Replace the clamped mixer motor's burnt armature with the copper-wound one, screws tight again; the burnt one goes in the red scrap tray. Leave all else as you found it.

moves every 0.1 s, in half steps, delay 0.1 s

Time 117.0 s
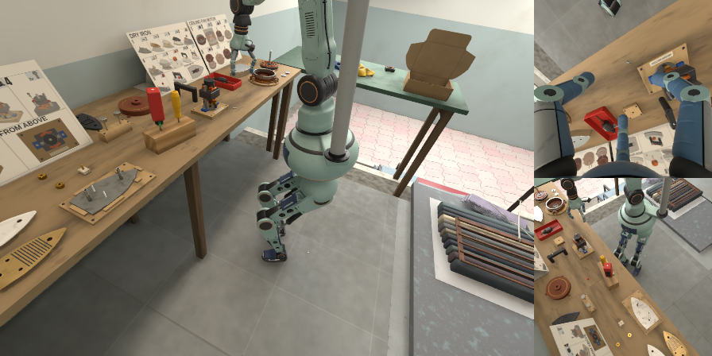C541 R476599552500600499401500488090t500447647i546527646m454526647e530496497

R500500500
hold
hold
hold
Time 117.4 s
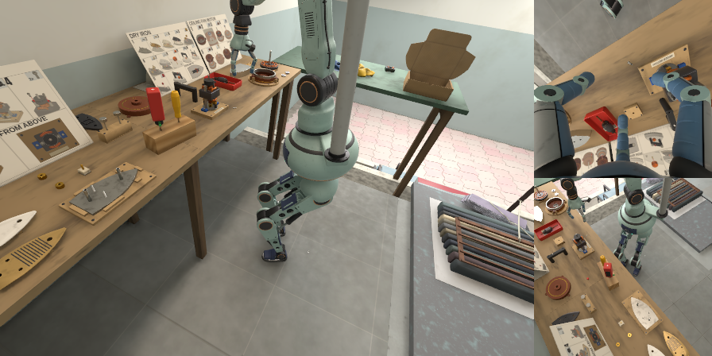C541 R476599552500600500401500488090t500447647i546527646m454526647e530496497

hold
Rt500494501i505503501m495503501
Rt500486502i514508502m486508502
Rt500477501i521512501m479512501
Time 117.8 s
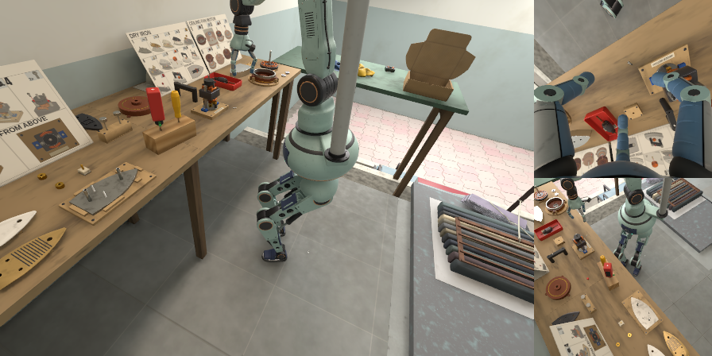C541 R476599552500600500401500488092t500446647i547527647m453527647e530496497

Rt500477499i520511499m480512499
Rt500486498i513507498
Rt500493498
Rm498501499
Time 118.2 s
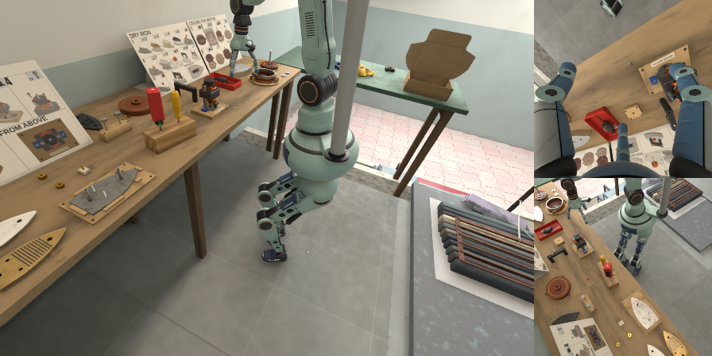C541 R476599552500600500401500488142t500420647i569540647m431540648e530496497

hold
Rt500503500i497498500m503498499
Rt500514500i490494500m510494500
Ri490494500m510494500
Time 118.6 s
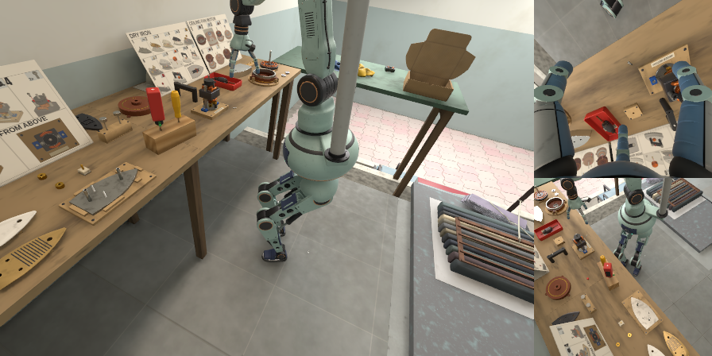C541 R476599552500600500401500488142t500418646i570540647m430540647e530496497

Rt500511500i490495500m510494500
Rt500506500i491495500m509495500
Rt500504500i490495500m510495500
Rt500505500i490494500m510495500
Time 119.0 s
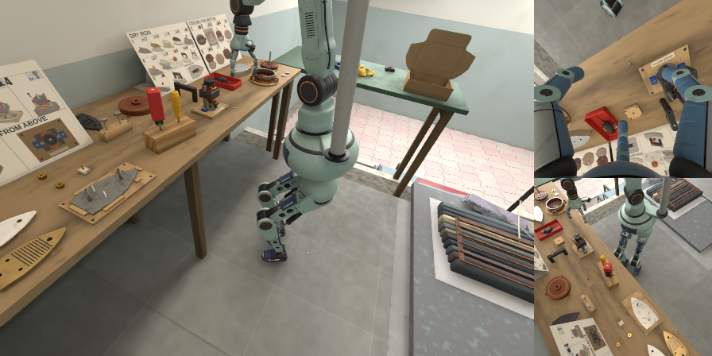C541 R476599552500600500401500488117t500433647i557533647m443533647e530496497

Rt500506500i491494500m510494500
Rt500507500i490494500m509494500
Rt500508500i490494500m510494500
Rt500508500i490494497m510494497
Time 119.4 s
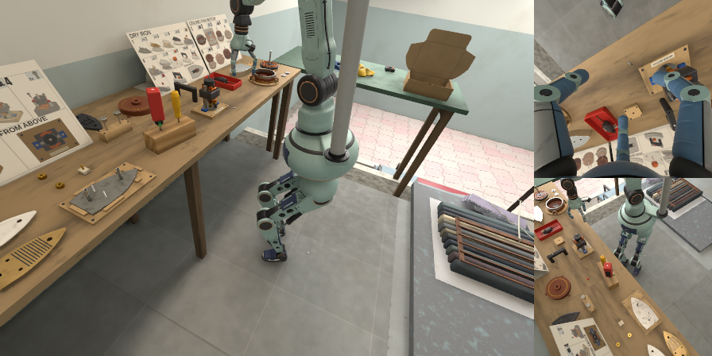C541 R476599552500600500401500488094t500440647i546526647m454527647e530496497

Rt500509500i490494492m510494493
Rt500509500i490494489m510494489
Rt500509498i496498494m504498494
Rt500512492i496498494m504498494
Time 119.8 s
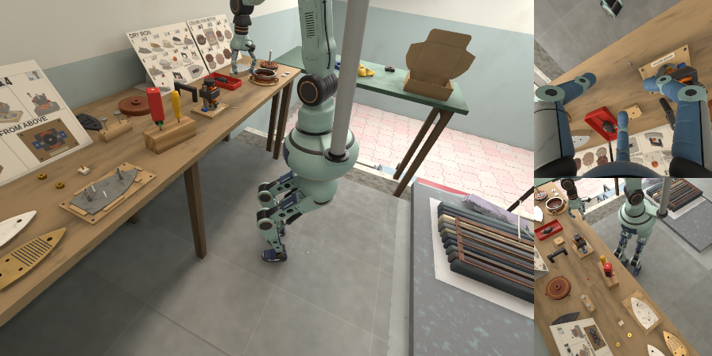C541 R476599552500600500401500488064t500452647i531518638m468518639e530496497

Rt500512489m502499496
Rt500510492i498499499m502499499
Rt500506500i494497497m506496497
Rt500499502i500500499m500500499
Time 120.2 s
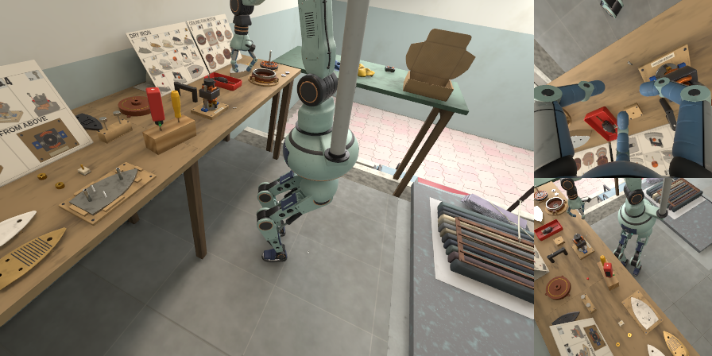C541 R476599552500600500401500488052t500465637i529517635m471517635e530496497

Rt500500497m500500499
Rt500499496
Rt500501497
hold
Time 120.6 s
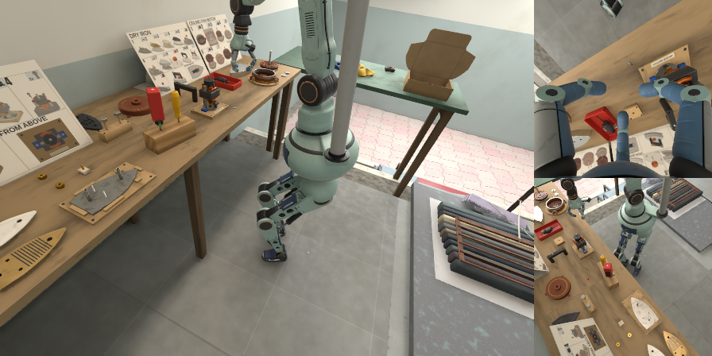C541 R476599552500600500401500488050t500466636i528516634m472516634e530496497

Rt500501499
hold
hold
hold
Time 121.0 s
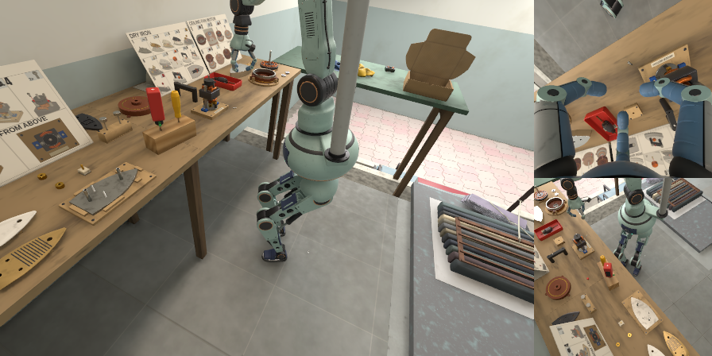C541 R476599552500600500401500488050t500467634i529517634m472516634e530496497

hold
R497510499t500503499i497498499m503499499
R497524499t500512499i489494499m510494499
R493548497t500511499
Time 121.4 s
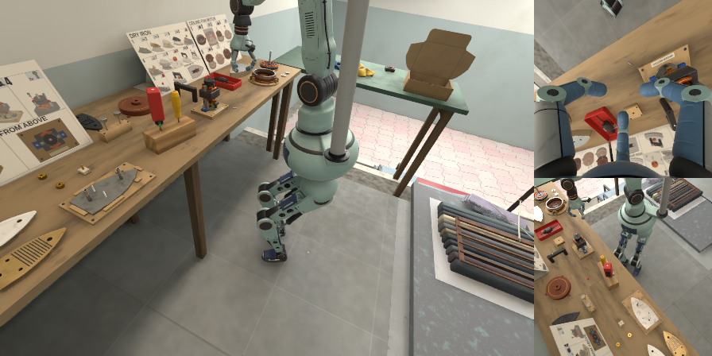C541 R476600552500600500401500488049t500467634i528516634m472516634e529496497

R492568496t500508499i490494499m510494499
R489584495t500506499m505497499
R489594495t500501499i499499499m501499499
R491596494t500504498i496498497m504498497
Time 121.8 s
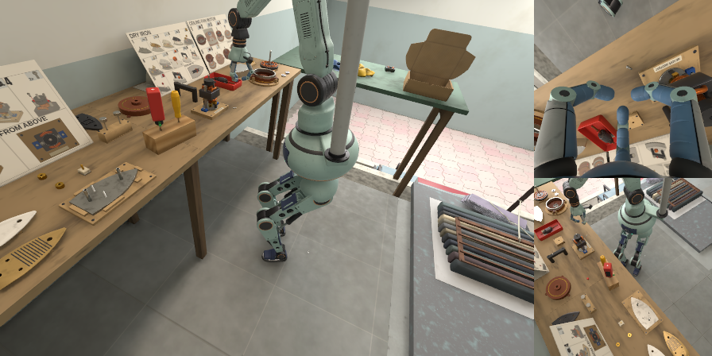C541 R474614551501600500401501488024t500479633i517510632m483510633e523499502

R491596494t500498500i499499500m501499500
R493586497t500502498i494497497m506497497
R495576496t500501501i500500502m500500502
R498552497t500503499i497499499m503499499
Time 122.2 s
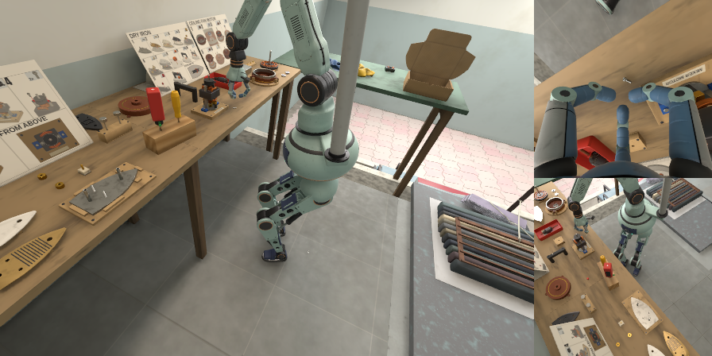C541 R472635550501600499401501488020t500480632i515508631m485508631e512505511

R500532500t500499502i502501502m498501502
R500514500t500500501i502501501m498501501
R500504500
hold
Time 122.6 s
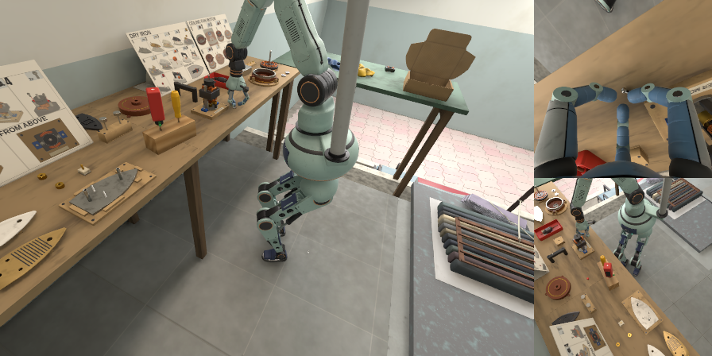C541 R472643550501600500401500488018t500482632i514508632m486508632e507509514

hold
R503506498
R504512495501500502500
R504516495
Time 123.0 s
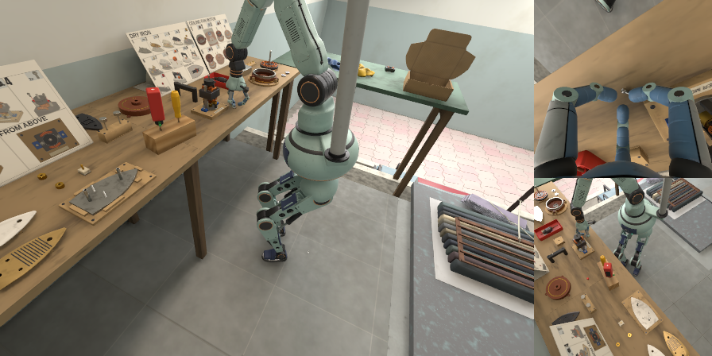C541 R472643550500600500401500488019t500482632i515509632m485509632e507509514

R503516498
R502514499
R500512500
hold
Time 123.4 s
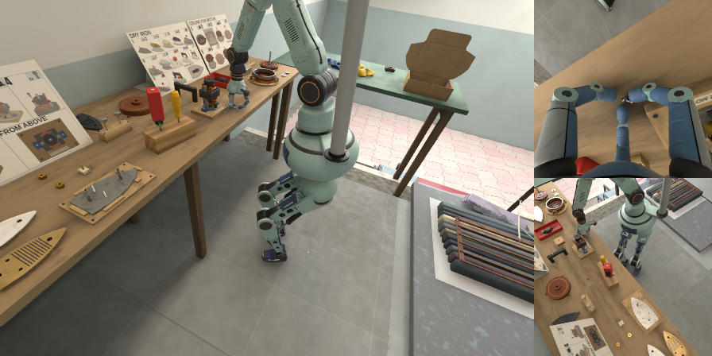C541 R473647549500600500401500488019t500482632i515509632m485509632e505510515

hold
Rt500505501i496498501m504498501
hold
hold
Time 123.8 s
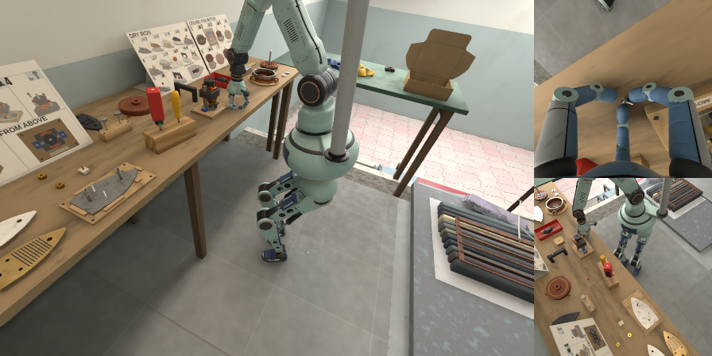C541 R473647549500600500401500488018t500483632i515509632m485508632e505511515

Rt500504500i496498500m504498500
Rt500504500i496497500m504497500
Rt500504500i496497500m504497500
Rt500504500i496498500m504498500
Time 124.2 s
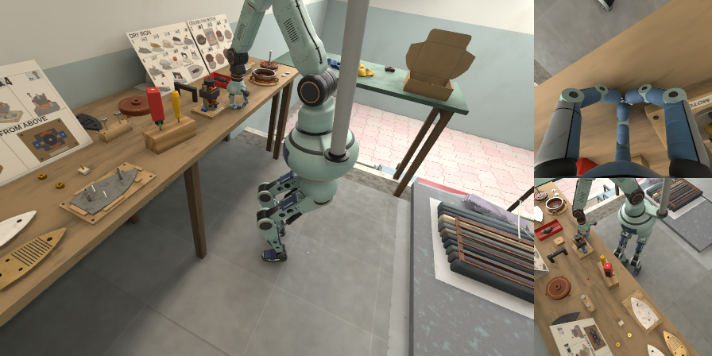C541 R473647549500600500401500488006t500489632i510506633m490506633e505511515

Rt500500499i498499499m502499499
Rt500502497i496498496m504498496
hold
Rt500503498i497498497m503498497
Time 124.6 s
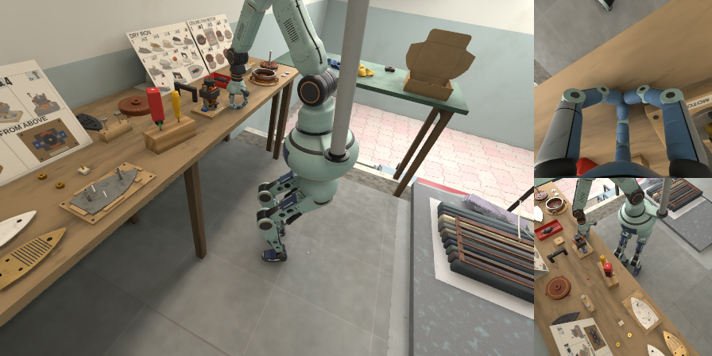C541 R473647549500600500401500488003t500490632i508505632m492505632e505511515

Rt500502499
hold
hold
R500496500
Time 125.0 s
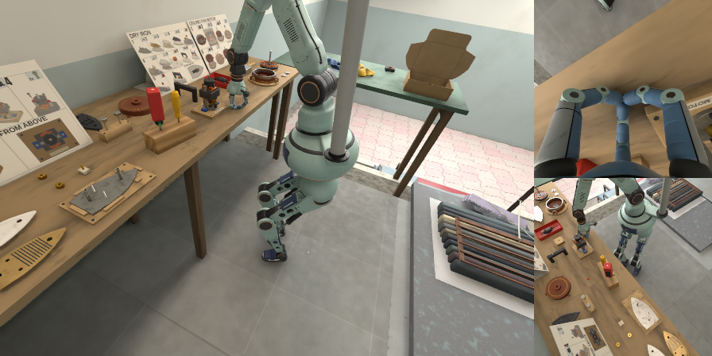C541 R473647549500600500401500488003t500490632i508505631m492505631e505511515

R500488500
R502484499
R502482499
R500480500
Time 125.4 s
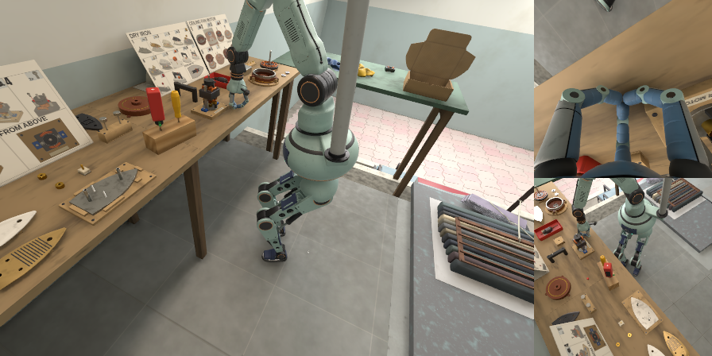C541 R473645549500600500401500488003t500490632i508505631m492504631e506510514

R498476501
R500460500498500501500
R500444500497504502500
R500438500492518506500
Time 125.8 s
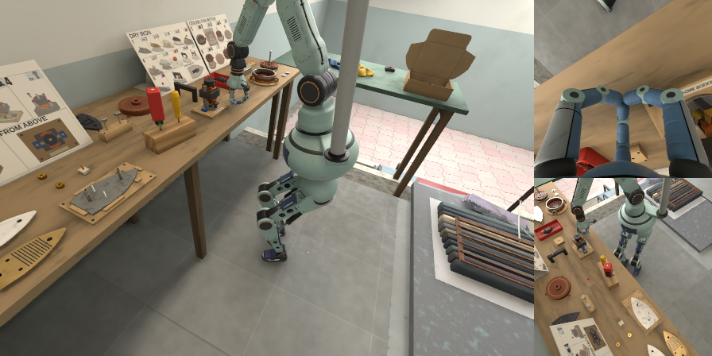C541 R473637549499600499401499488003t500490632i508505631m492504631e512505510

R500440500486532512500
R500442500483540514500
R500446500482540513500
R499452498481538511500t500503498i498498499m502498499
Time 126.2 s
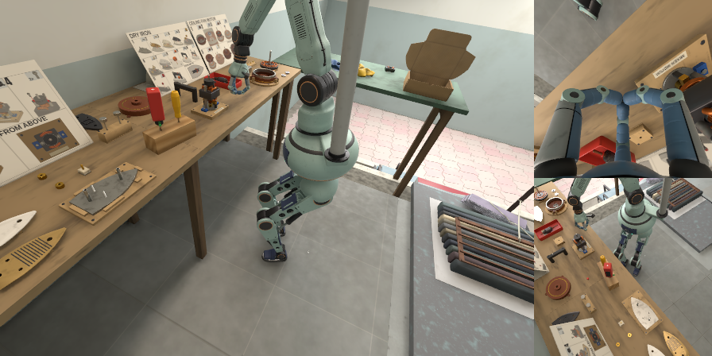C541 R473626549491599492401491509003t500490632i508505631m492504631e519501507

R498454497478538510500
R498456497477538509500
R498460497477536509500
R496462498476536507500
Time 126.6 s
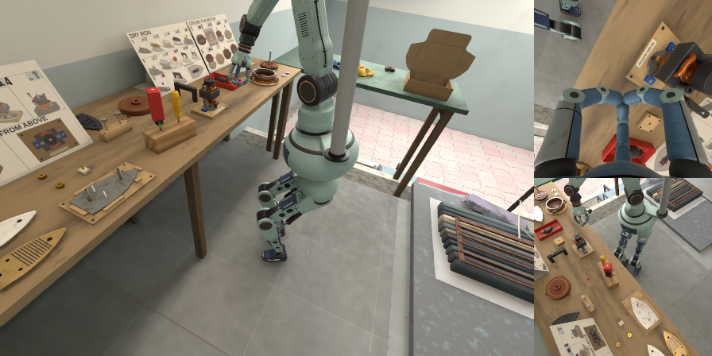C541 R472614548478595480410488543003t500490632i508504632m492504632e525498505

R495462496473536507500
R494464495473536507500
R492466496472536505500
R492468496472532505500
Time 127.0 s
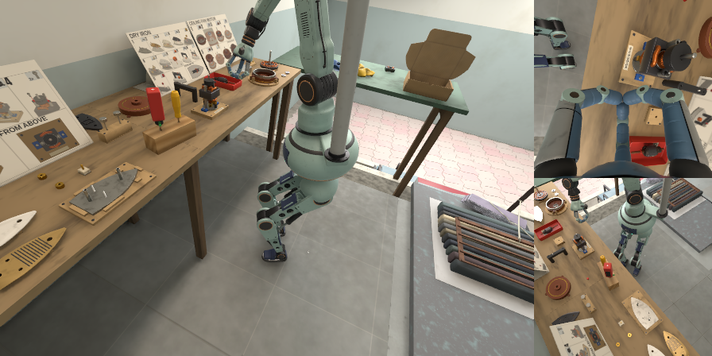C541 R471607546467590471424493565003t500490632i508504632m492504632e527498505

R489470495471532503500
R488472494470532502500
R485474493468532503500
R484476494467530501500
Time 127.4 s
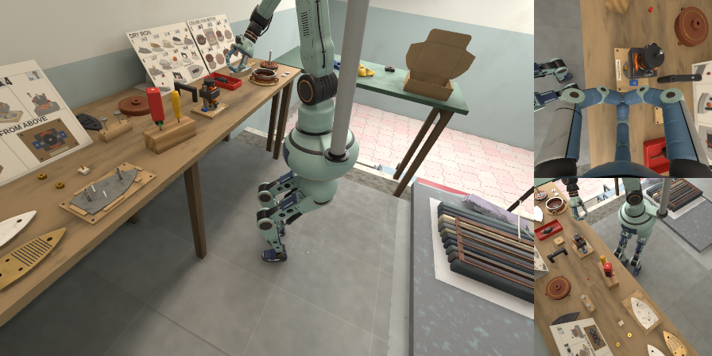C541 R468599545457582462443508582003t500490632i508504632m492504632e528498506

R484478494466528500500
R481482494466528500500
R478486493466526500500
R475488495463526499500
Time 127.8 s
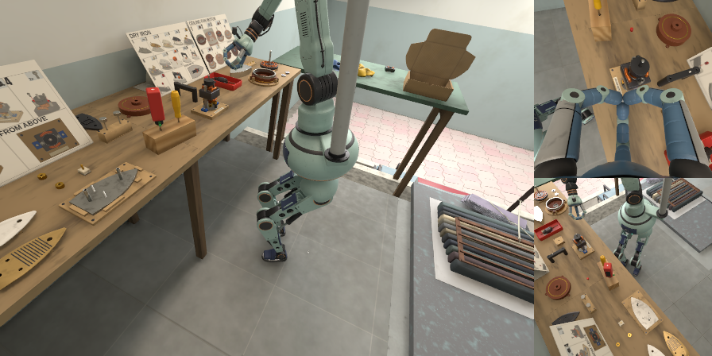C541 R463594543446569453465533588003t500490632i508504632m492504632e526499510

R473492497463526499500
R473498497462524497500
R472502495462522497500
R472506498462520497500
